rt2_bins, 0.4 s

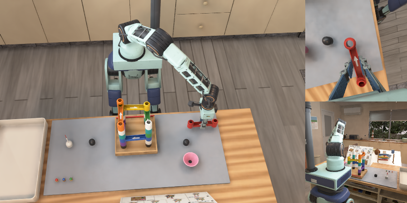R 415 360 65, 0 1 -100, -100 1 0, 23. Base. Camera 1231 16 1541, -55 5 -83, 7 100 1

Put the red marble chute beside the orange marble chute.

0 132 83 184 128 128 128 254 128 128 128
